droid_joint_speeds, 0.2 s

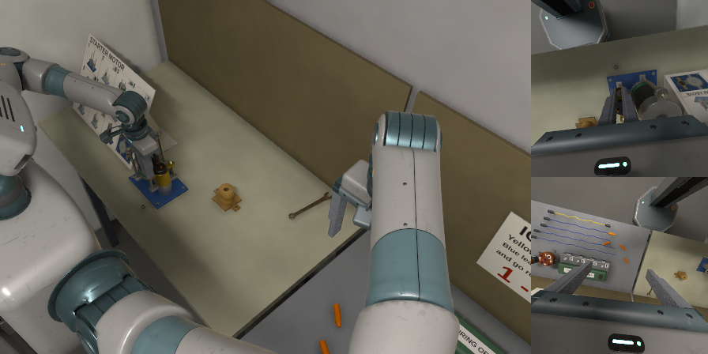R joints -7 122 26 114 -54 91 -146, 424 -428 537, 0 0 -100, 0 100 0, 128. L joints 65 63 -87 128 70 -82 62, 441 316 129, 0 0 -100, 7 100 0, 12. Torso joints 880. Base. Camera 11 -585 1202, 47 45 -76, 69 -72 1

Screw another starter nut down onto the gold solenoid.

[0.00, 0.00, 0.00, 0.00, 0.00, 0.00, 0.00, 0.00, 0.10, 0.00, -0.12, 0.00, 0.01, 0.06, -1.98, 1.00, 0.000, 0.000, 0.000, 0.00]
